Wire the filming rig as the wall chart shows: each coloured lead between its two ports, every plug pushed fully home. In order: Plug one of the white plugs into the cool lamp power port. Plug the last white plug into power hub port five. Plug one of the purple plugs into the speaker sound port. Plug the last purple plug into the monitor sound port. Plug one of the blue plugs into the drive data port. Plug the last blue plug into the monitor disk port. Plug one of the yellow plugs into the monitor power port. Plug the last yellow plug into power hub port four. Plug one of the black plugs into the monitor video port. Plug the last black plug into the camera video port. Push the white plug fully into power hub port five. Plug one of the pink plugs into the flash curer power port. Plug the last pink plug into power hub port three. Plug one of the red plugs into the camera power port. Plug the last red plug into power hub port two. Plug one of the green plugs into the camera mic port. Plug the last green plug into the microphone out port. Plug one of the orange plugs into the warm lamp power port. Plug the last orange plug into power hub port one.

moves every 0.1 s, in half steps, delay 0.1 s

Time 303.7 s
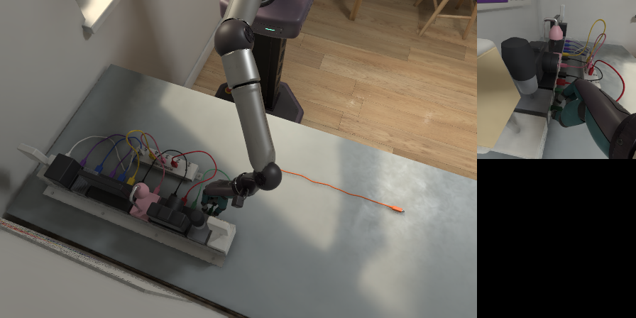C565 R472739317473584453413500549000t511538624i515561627m507545562r490543556l478542551e491653404

R498494510500490500500t503493501i500503499m500497504r500500504l501497503
R496486509500488500500t503496501i500501500m500499507r500499504l501498505
R496476509501486498500i500498499m500500504r500497504l500499503
R501460513501486498500i500498500m500500503r500497504l500500502
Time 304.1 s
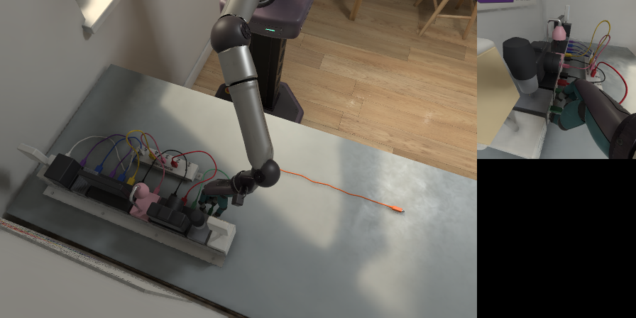C565 R471738318476584452410500544008t514531624i515565626m507543567r490543559l479539554e488650405

R511442520498486499500m499501504r500499504l500500502
R535432524490482502500r500501503
R565432526482476505500m499501504r500500502
R603444525470468509500m500500502r500500502l501500502
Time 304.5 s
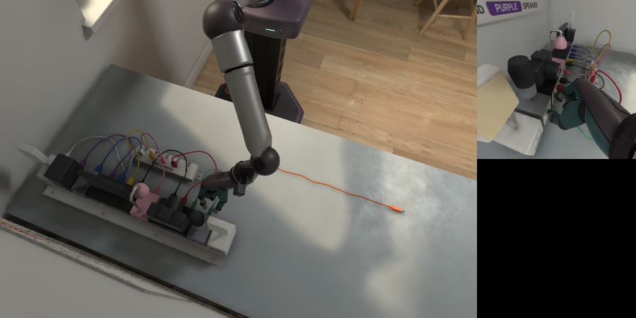C565 R473730320480584449407500536008t515531625i515563626m506544572r490540564l478539557e485639408

R628454521461460509500m500500502
R646464520456454507500
R650466517457452503500m500500501l500500501
R650466517461452500500l500500501
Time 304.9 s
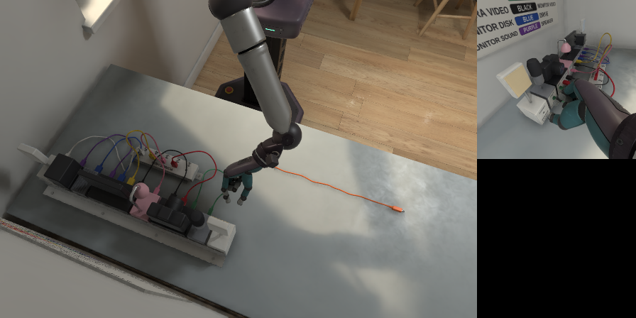C565 R493721323489571430401500515008t515531625i516563626m506544574r490540566l479539559e491627410

R650466515466452498500
R651466513471450496500
R650466510476450496500
R650470510482450497500e533496499
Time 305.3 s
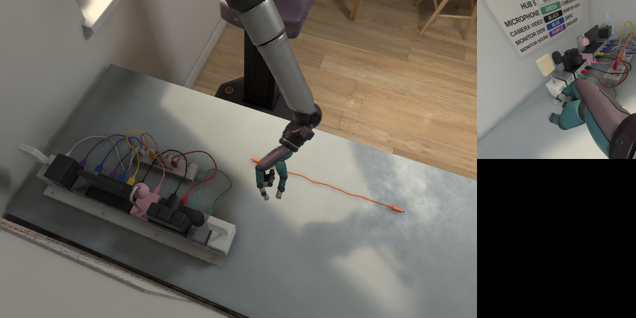C565 R520715324511554417401500487008t515531625i516563626m506544574r490540566l479539559e500623411

R648478510488452497500
R648498510496452498500
R647518509502450501500
R649532508508450506500
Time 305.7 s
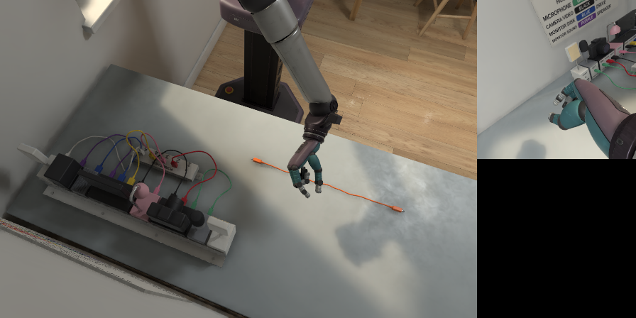C565 R546711325536547419409500459008t515531625i516563626m506544574r490540566l479539559e506622411

R648538505513450510500
R650542506518452514500
R648542505522452520500
R651542504524452526500
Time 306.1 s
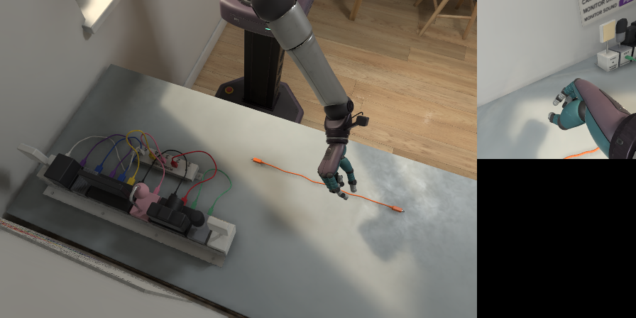C565 R573718327554554436424500435008t515531625i516563626m506544574r490540566l479539559e514627409

R652540502524450530500
R649540503524452534500
R644538504522454536500
R622544505517462531500
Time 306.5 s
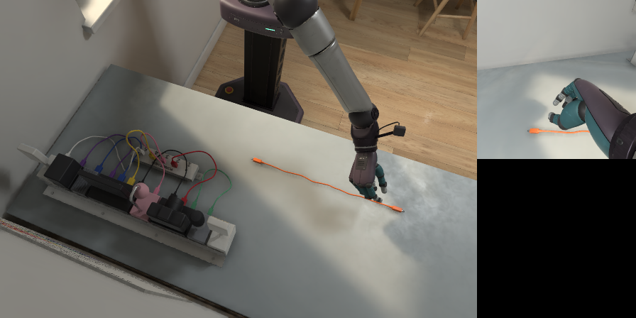C565 R598726328558572461445499416008t515531625i516563626m506544574r490540566l479539559e528632409

R593550506513470525500
R553552503
R525542502503490508500
R506526502
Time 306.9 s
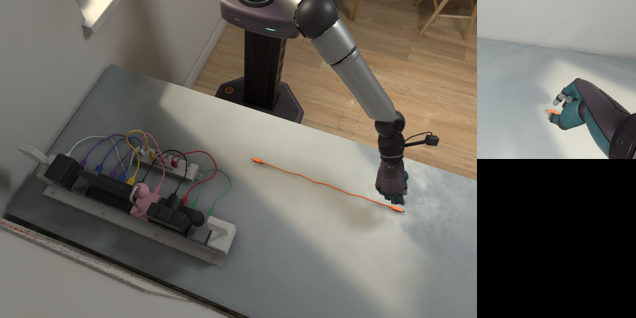C565 R616735329552583479462500407008t515531625i516563626m506544574r490540566l479539559e540643411

hold
R498502504
hold
hold
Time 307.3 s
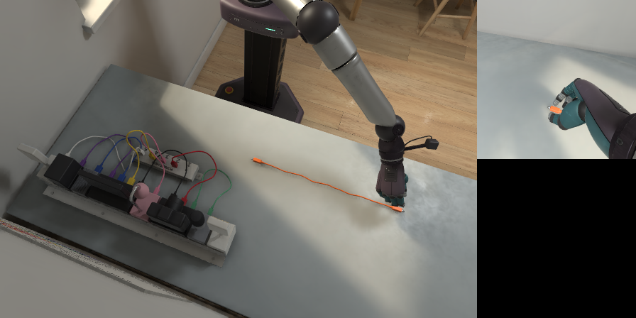C565 R617739329551584480464500407008t515531625i516563626m506544574r490540566l479539559e542646410

R496506498t500497500i499503500
R495516491
R494528484
R493536482
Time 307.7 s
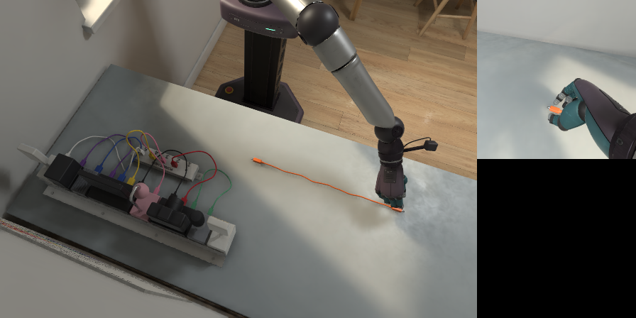C565 R617741328551584480464500407011t514528625i515565626m506544575r490540566l479539559e542647410

R494538484
R494534489
R497524497
R497516501
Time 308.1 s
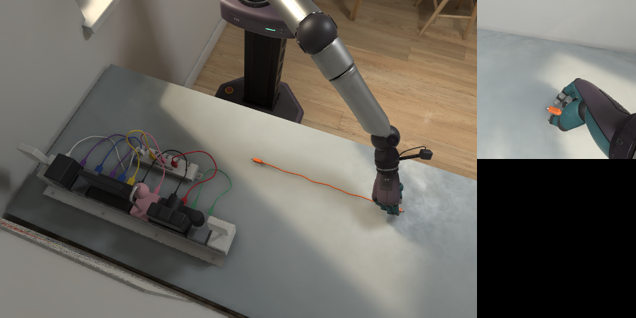C565 R616747325551584480464500407012t514528625i515566626m506544575r490540566l479539559e542654410

R499506502
hold
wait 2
Rt500507500i501493500
hold
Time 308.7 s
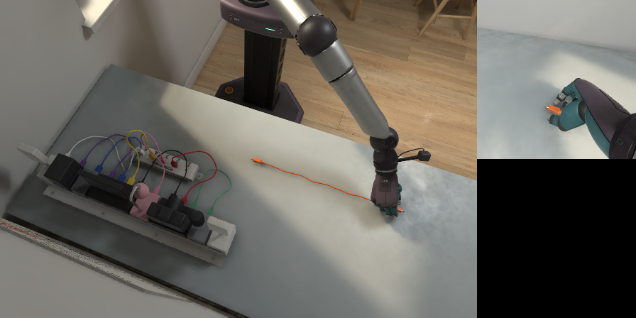C565 R616749325551584480464500407012t515528625i515566626m506544575r490540566l479539559e543656410

Ri501493500
Rt500506500i501493500
Rt499506500i500493500
Rt500506498i501494498
